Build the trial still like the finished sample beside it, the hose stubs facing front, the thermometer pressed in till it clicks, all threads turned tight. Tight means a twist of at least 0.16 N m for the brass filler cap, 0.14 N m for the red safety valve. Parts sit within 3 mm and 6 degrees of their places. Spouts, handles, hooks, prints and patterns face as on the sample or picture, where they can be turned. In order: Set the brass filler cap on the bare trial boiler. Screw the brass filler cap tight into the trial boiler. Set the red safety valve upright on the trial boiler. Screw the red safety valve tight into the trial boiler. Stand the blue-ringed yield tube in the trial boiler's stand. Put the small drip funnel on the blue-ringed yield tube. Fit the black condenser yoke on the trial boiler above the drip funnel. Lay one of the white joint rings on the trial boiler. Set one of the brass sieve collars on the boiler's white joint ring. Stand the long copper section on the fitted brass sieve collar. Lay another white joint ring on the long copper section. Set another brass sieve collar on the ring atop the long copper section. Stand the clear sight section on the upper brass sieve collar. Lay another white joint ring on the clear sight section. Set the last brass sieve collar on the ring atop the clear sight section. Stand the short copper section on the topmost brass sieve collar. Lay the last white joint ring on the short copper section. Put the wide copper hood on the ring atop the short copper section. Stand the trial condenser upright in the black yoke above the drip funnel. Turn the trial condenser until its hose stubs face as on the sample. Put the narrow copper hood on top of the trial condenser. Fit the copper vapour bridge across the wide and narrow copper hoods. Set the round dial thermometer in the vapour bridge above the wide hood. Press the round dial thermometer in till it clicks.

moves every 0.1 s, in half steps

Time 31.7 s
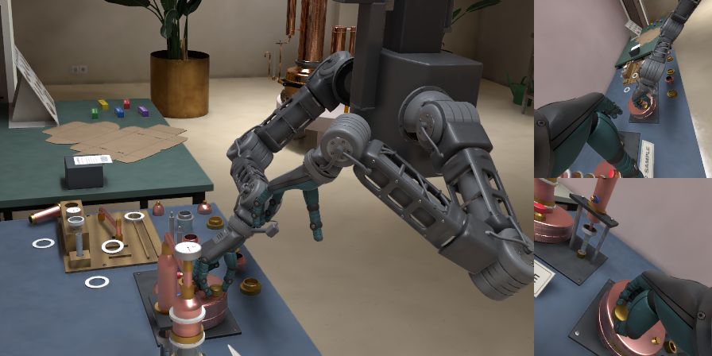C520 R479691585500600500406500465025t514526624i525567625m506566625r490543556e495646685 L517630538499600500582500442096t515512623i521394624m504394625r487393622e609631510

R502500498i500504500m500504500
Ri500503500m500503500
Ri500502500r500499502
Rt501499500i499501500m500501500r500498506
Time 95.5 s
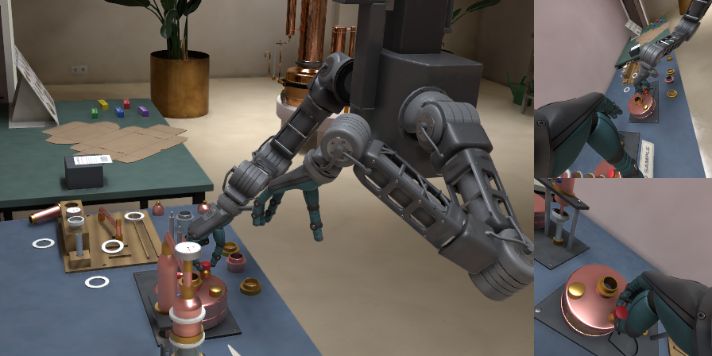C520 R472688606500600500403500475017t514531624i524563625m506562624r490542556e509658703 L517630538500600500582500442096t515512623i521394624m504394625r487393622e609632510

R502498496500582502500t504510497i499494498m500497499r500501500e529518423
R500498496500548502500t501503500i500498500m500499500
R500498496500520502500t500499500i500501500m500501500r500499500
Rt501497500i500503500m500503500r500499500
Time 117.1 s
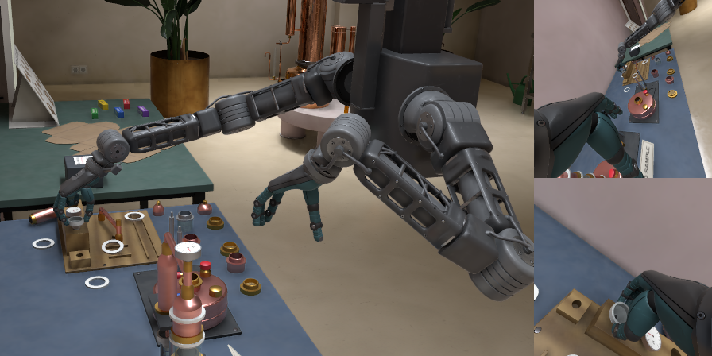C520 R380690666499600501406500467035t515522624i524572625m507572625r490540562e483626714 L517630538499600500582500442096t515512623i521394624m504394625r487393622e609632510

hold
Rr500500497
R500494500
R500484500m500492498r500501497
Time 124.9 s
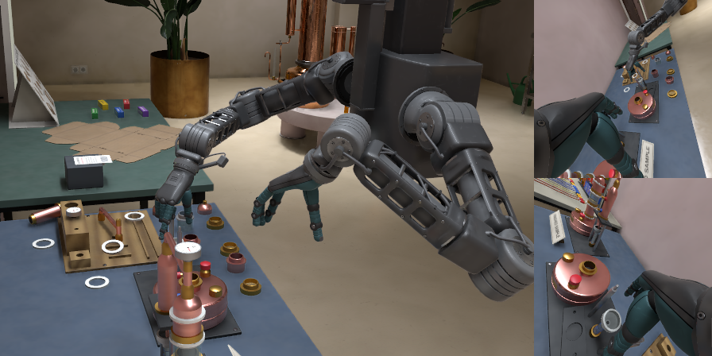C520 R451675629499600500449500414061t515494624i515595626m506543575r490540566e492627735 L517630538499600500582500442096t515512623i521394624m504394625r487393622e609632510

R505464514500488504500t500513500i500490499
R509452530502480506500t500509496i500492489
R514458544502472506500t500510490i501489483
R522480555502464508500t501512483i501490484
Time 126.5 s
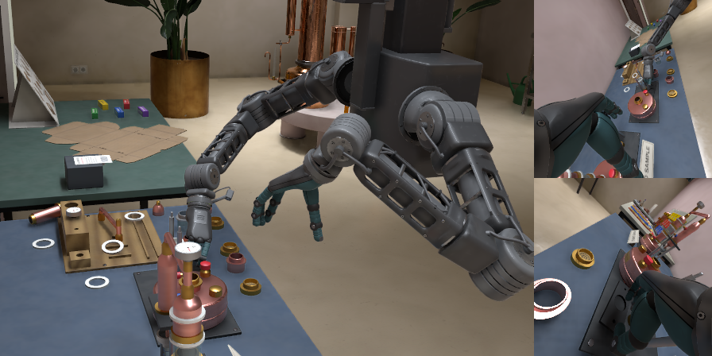C520 R463704638482598497517500401028t516517607i516577608m506543574r490540566e499630741 L517630538499600500582500442096t515512623i521394624m504394625r487393622e609631510

hold
hold
R498510500500498502500
R496522500500498506500
R494536500500500506500
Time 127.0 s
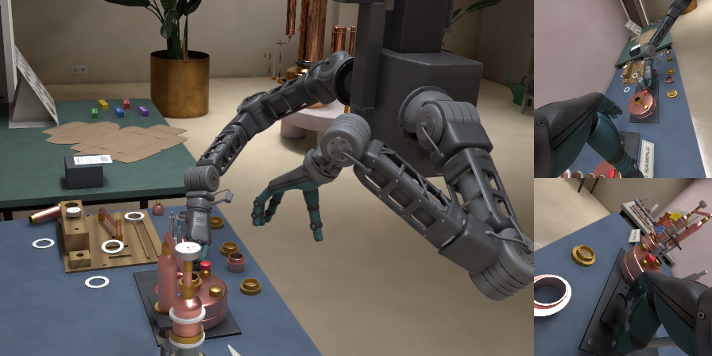C520 R463706637480598497518500402028t516517607i516577608m506543574r490540566e499631740 L517630538499600500582500442096t515512623i521394624m504394625r487393622e609631510

R492540500500500506500
R492536500
R494526500
R498516500
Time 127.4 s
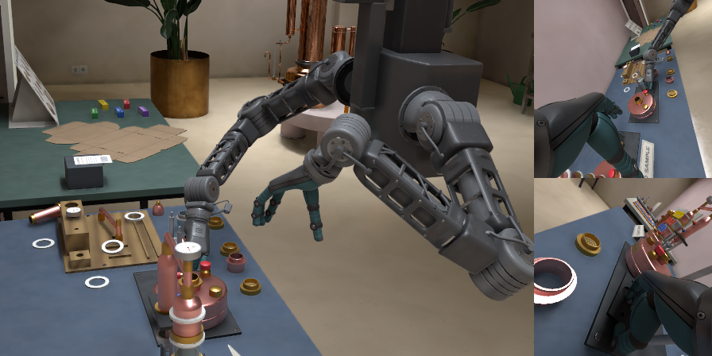C520 R461713638478597497518501402028t516517607i516577608m506543574r490540566e499634738 L517630538499600500582500442096t515512623i521394624m504394625r487393622e609631510

hold
hold
R500504500t500505499i500495500
R500506500
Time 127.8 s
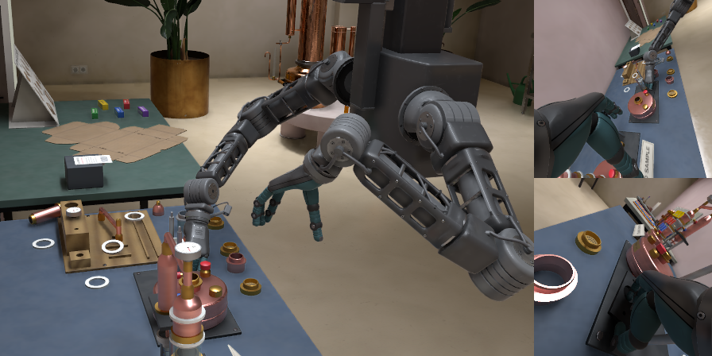C520 R461714637478597497518501402025t516520606i516575607m506543574r490540566e499634738 L517630538499600500582500442096t515512623i521394624m504394625r487393622e609631510

Rt501505500
Rt500499500i500499500
Rt500504499i501495499m500500498r500500498
R502502504t500509498i501490497m500500497r500500497
R504498506t501511498i502489497m500500497r500500497
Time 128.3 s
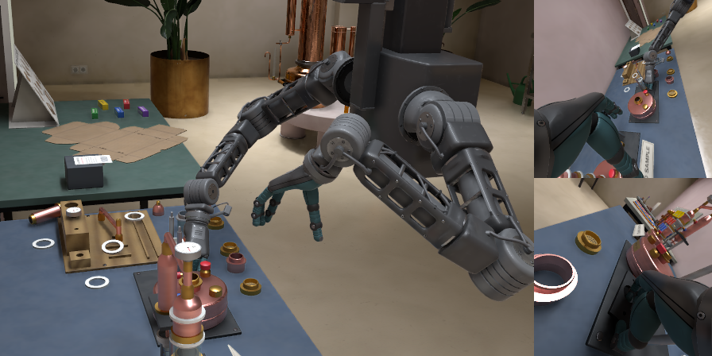C520 R461714637478597497518501402022t516521606i517573607m506543572r490540564e499634738 L517630538499600500582500442096t515512623i521394624m504394625r487393622e609632510

R506490508t501511497i502488497m500500497r500500497
R508476512t501508498i501492498m500500497r500500497
R506466512t501505499i501495499m500500497r500500497
R506464512m500500497r500500497
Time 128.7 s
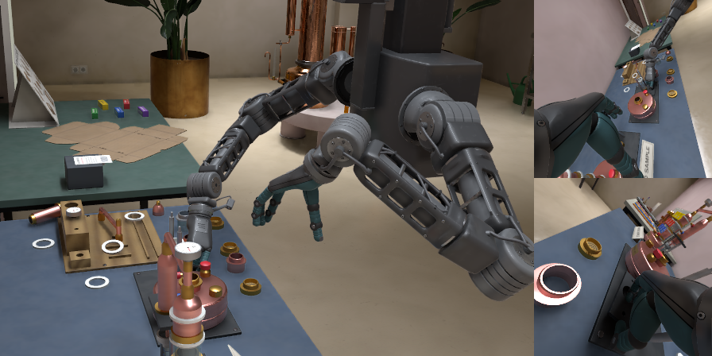C520 R463709640477597497518501402022t517521607i517573608m506544568r490540560e500632741 L517630538499600500582500442096t515512623i521394624m504394625r487393622e609632510

R506468510t501506498i501494498m500500497r500501497
R504480506t501508498i501492498m500500497
R500494502t500507498i500493498m500500497r500501498
Rt500500501i500498502m500500508r500499508
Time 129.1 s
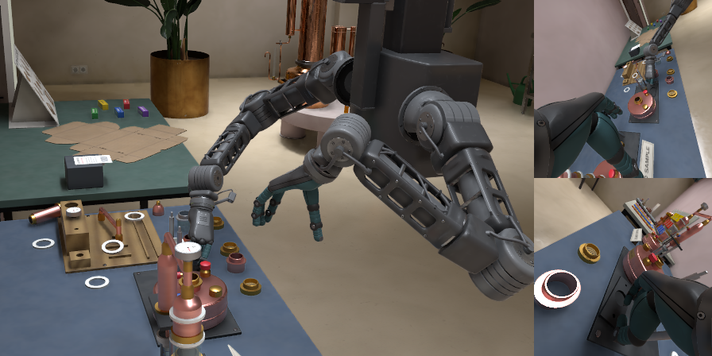C520 R463706641477597497518501402008t517530604i518563605m506544565r490541557e500630743 L517630538499600500582500442096t515512623i521394624m504394625r487393622e609632510

Rt500499502i500498503
Rt500500502i500498502
Rt500503500i500495500
Rt500505500i500495500m500500501
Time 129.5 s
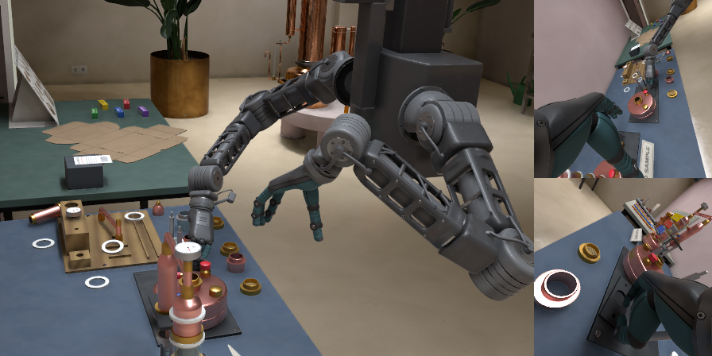C520 R463706641478597497518501402006t517531606i518560608m506543574r490540566e500630743 L517630538499600500582500442096t515512623i521394624m504394625r487393622e609631510

Rt500505500i500495500
Ri501495500
Rt500503500i501495500
Rt500502500i501495500
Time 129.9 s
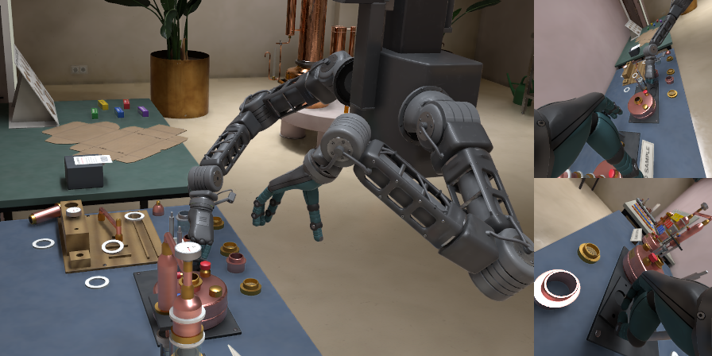C520 R463706641478597497518501402000t517536607i519554608m506543574r490540566e500630743 L517630538499600500582500442096t515512623i521394624m504394625r487393622e609631510

Rt500503500
Rt500495500i498509500
R500502500t499483501i497523499
R500504500t498482500i497523499
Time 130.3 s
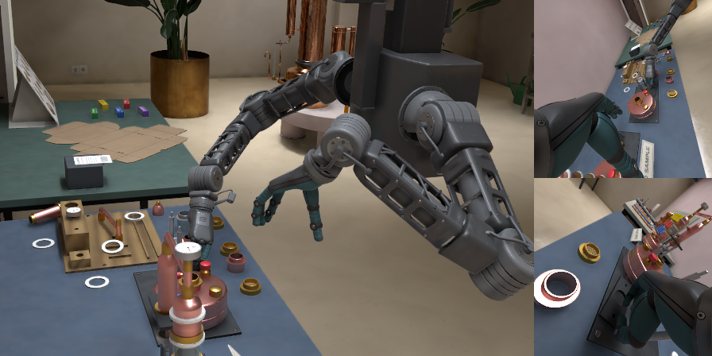C520 R463706641477597497518501402015t517526607i517568608m506543574r490540566e500630743 L517630538499600500582500442096t515512623i521394624m504394625r487393622e609631510

R502506500t498487500
R502506500t499494499
R502506500500502500500
R500508498
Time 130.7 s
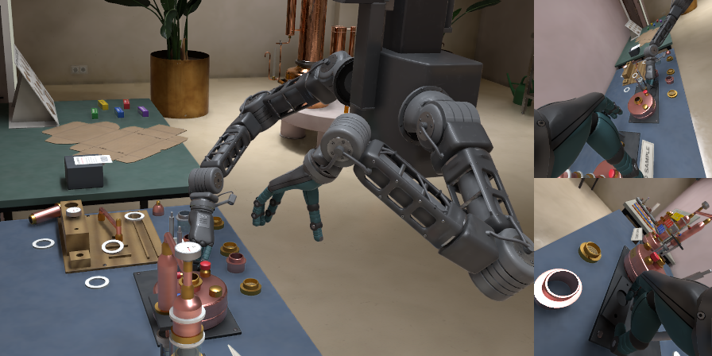C520 R464708641477597497517501402028t516517607i516577607m506543574r490540566e501630743 L517630538499600500582500442096t515512623i521394624m504394625r487393622e609631510

R500508498
R500506498
R502506500
R502506500
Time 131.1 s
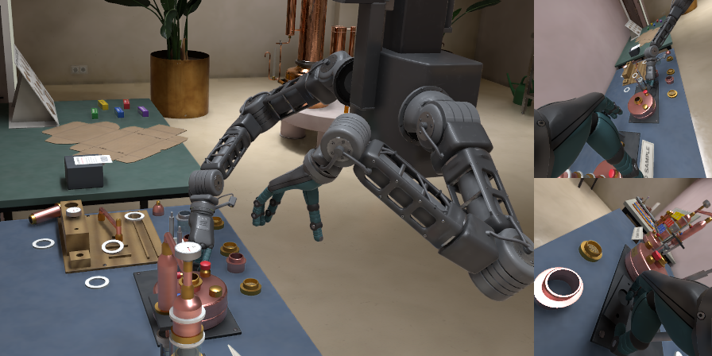C520 R464709641478597497517501401028t516517606i516577607m506543574r490540566e501631743 L517630538499600500582500442096t515512623i521394624m504394625r487393622e609631510

R502508498498502500500
R500506498
R500506498
R500508500
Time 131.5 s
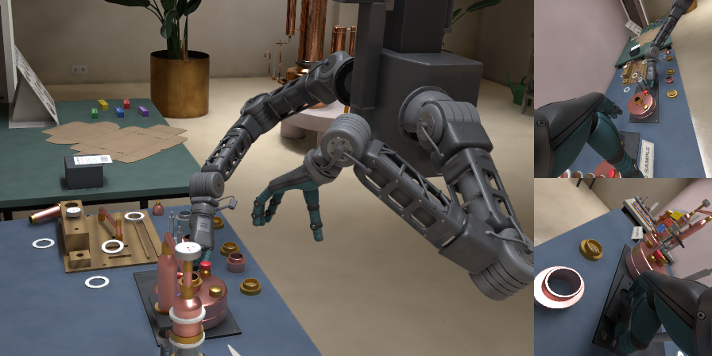C520 R464710640477597496516500401028t516517606i516577607m506543574r490540566e501632742 L517630538499600500582500442096t515512623i521394624m504394625r487393622e609631510

R500512500
R498514500
R498514500
R498512500
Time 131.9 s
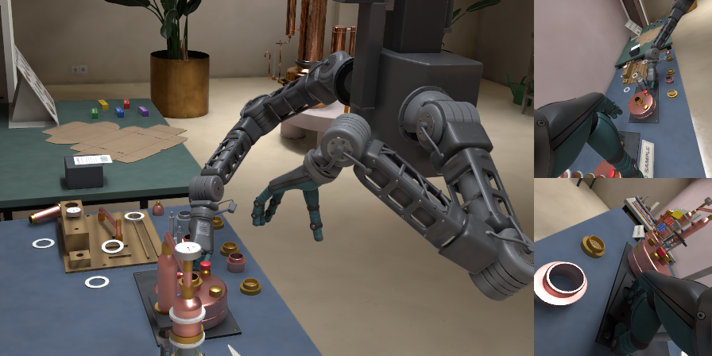C520 R464713640477597496516500401028t516517606i516577607m506543574r490540566e501633741 L517630538499600500582500442096t515512623i521394624m504394625r487393622e609631510

hold
R500504500
hold
Rt501505500i500495500
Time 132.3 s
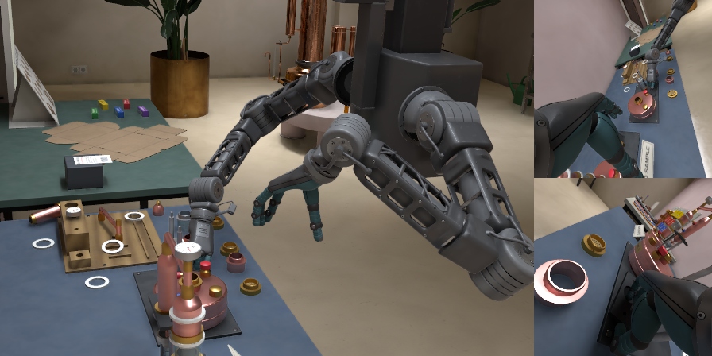C520 R464714640477597496516500401028t516517606i516577607m506543574r490540566e501633741 L517630538499600500582500442096t515512623i521394624m504394625r487393622e609631510

hold
Ri501495500
Rt500499500i500499500
Rt500501499i500497499m500500499r500500499
Rt500504498i500495498m500500497r500500497
Rt500506499i501495498
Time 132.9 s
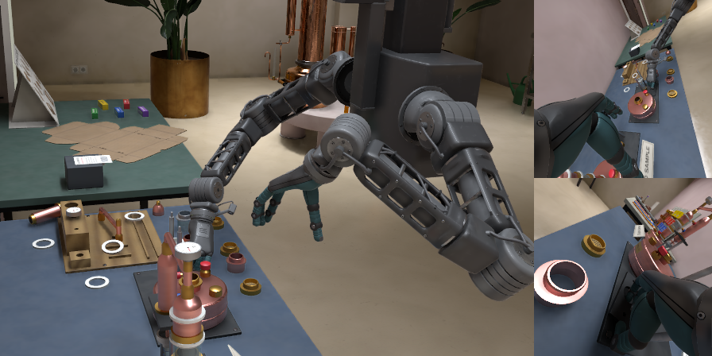C520 R464714640477597496516500401023t516520606i517573607m506543573r490540565e501633741 L517630538499600500582500442096t515512623i521394624m504394625r487393622e609631510

Ri501493498m500500497r500500497
R502498500t501506499m500500497r500500497
R506498500t501507499m500500497
R510500502m500500497r500500497
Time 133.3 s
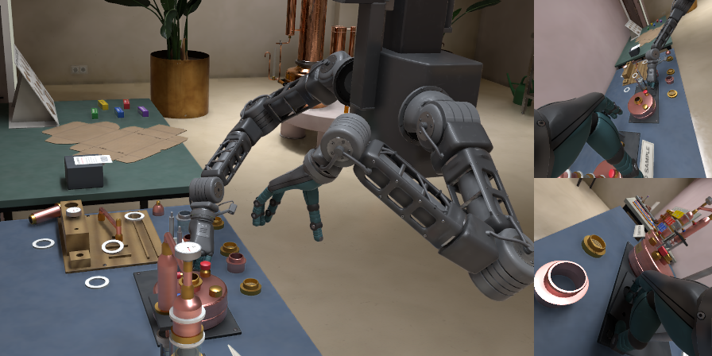C520 R464714640477597497516500401023t516520607i517572607m506543569r490540561e501633741 L517630538499600500582500442096t515512623i521394624m504394625r487393622e609631510

R514500501
R518500503m500500497r500501497
R520500503
R516500501m500500497r500501498
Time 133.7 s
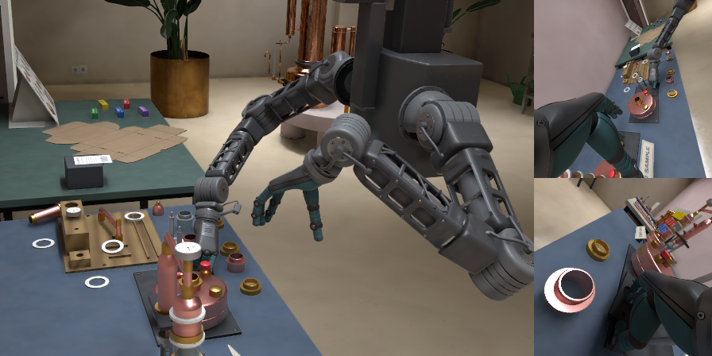C520 R467714641477597497516500401023t516521607i517572607m506543566r490541557e502633743 L517630538499600500582500442096t515512623i521394624m504394625r487393622e609631510

R512500500
R506500500t500503499i500497499m500500499
Rt500500499i500499500m500500501r500500501
Rt500498500i500502500
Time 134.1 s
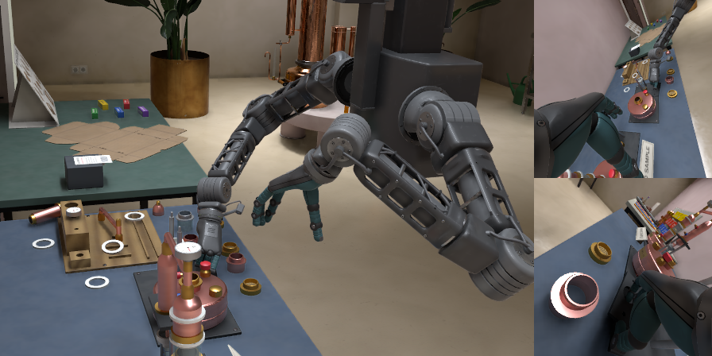C520 R469714641477597496516500401023t516520606i517573608m506543564r490541557e503633743 L517630538499600500582500442096t515512623i521394624m504394625r487393622e609631510

Rt498496501i499504500
Rm500500501
Rt500498500i500502500m500500502r500499501
Rm500500505r500499504
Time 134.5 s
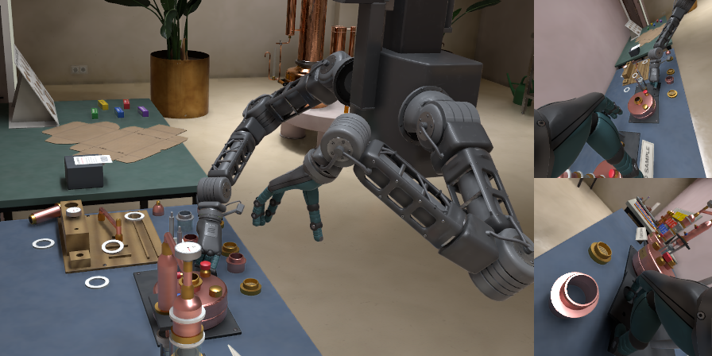C520 R469714641477597496516500401029t515516607i516576607m506543566r490541558e503633743 L517630538499600500582500442096t515512623i521394624m504394625r487393622e609631510

Rm500500506r500499506
R500498500m500500506r500500506
R502494500r500500504
R502486500m500500502
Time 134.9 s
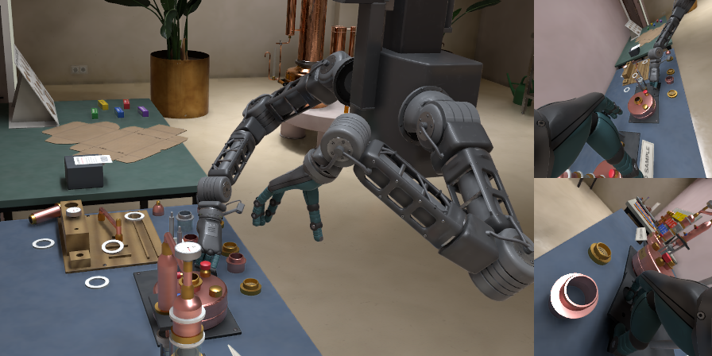C520 R469713641477597496516500401029t516516607i516576608m506543573r490540565e503633743 L517630538499600500582500442096t515512623i521394624m504394625r487393622e609631510

R500474500m500500501r500500501
R500470498500506500500t499495506i499507507r500500501
R502472496498514498500
R506478490498524496500
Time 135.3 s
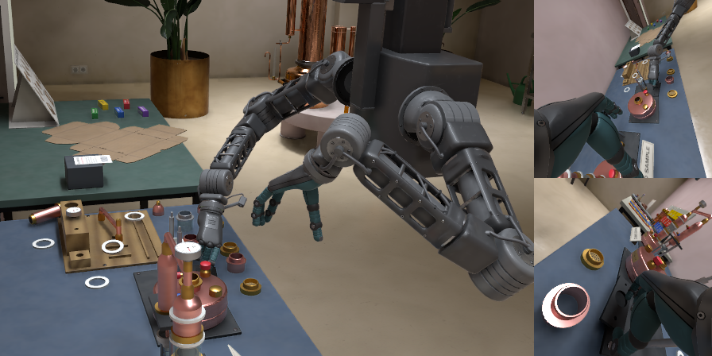C520 R469707640478597497510499400036t515512612i515583614m506543574r490540566e503632745 L517630538499600500582500442096t515512623i521394624m504394625r487393622e609631510

R507482486496532496500t500498502
R507486484496538496500
R507490486496538496500
R506490488496538496500
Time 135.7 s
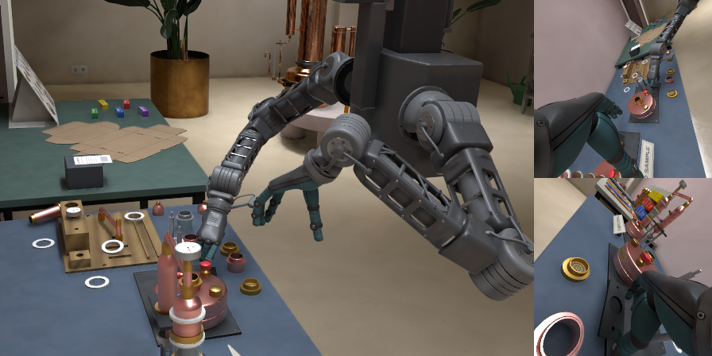C520 R471705637480598500484497401038t515511614i515583614m506543574r490540566e507636745 L517630538499600500582500442096t515512623i521394624m504394625r487393622e609632510

R504490488494540496500
R504492488494540496500
R504494490496540496500
R504494490496538496500
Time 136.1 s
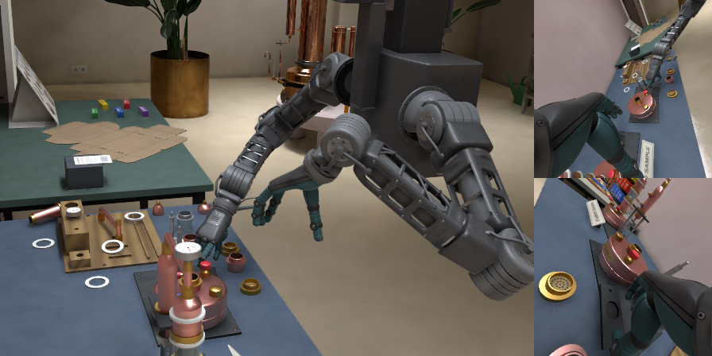C520 R472703635483599501457494410038t515511614i515583614m506543574r490540566e512642743 L517630538499600500582500442096t515512623i521394624m504394625r487393622e609631510

R502494492496538496500
R500496494496538496500
R500496494496538496500
R502498494496538496500
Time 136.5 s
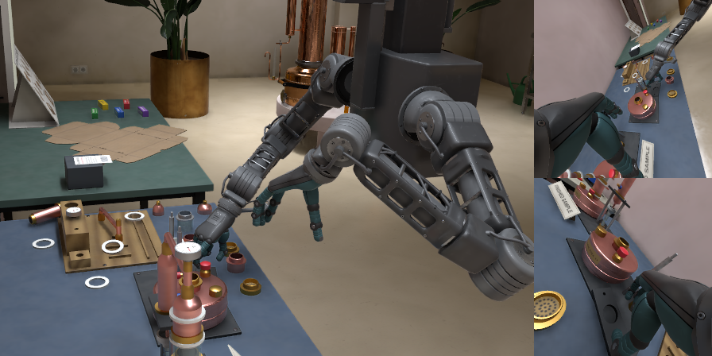C520 R472702634487599502434493425038t515511614i515583614m506543574r490540566e518649739 L517630538499600500582500442096t515512623i521394624m504394625r487393622e609631510

R502500494496540496500e521530475
R500500494496540496500
R498500494496538496500
R500504494496538496500
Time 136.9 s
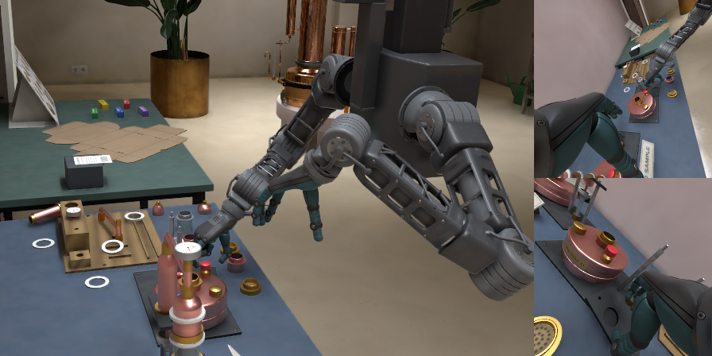C520 R472702633490600502416493446038t515511614i515583614m506543574r490540566e522655734 L517630538499600500582500442096t515512623i521394624m504394625r487393622e609632510

R500506496496538496500
R500506494496538496500
R498508494496538496500
R498508494496536496500
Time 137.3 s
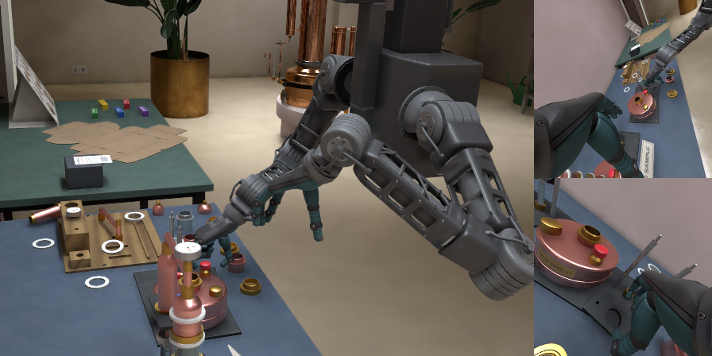C520 R472704632494600501404494472038t515511614i515583614m506543574r490540566e527661726 L517630538499600500582500442096t515512623i521394624m504394625r487393622e609631510

R498508496496530496500
R498506498498522498500
hold
hold
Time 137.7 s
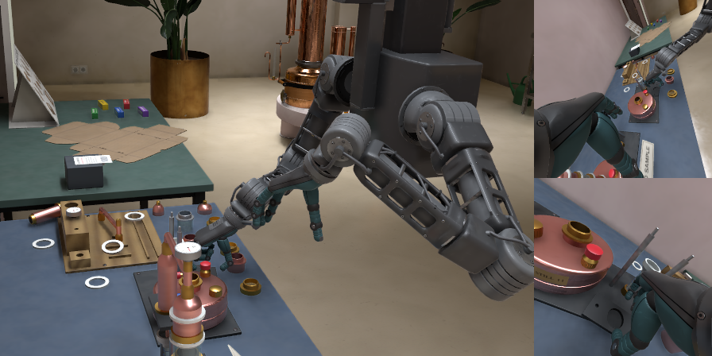C520 R472705631495600500401495484038t515511614i515583614m506543574r490540566e530664721 L517630538499600500582500442096t515512623i521394624m504394625r487393622e609631510

R500500500
hold
R500504498502500500500
R498514498504500500500
R498524498506500502500
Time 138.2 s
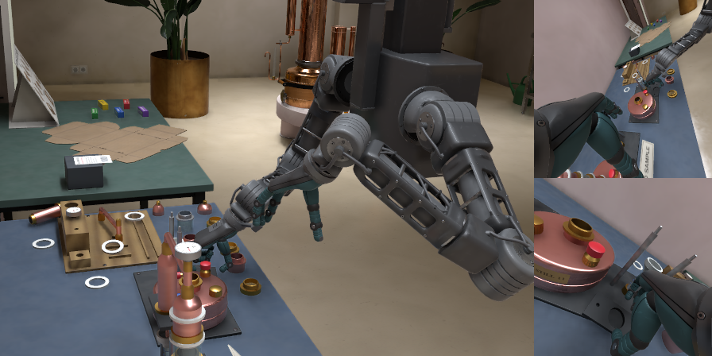C520 R471707631495600502401495484038t515511614i515583614m506543574r490540566e530664720 L517630538499600500582500442096t515512623i521394624m504394625r487393622e609632510

R498532500506500502500
R500532500504500500500
R498528500
R498522500t501505493i501495493e496498500
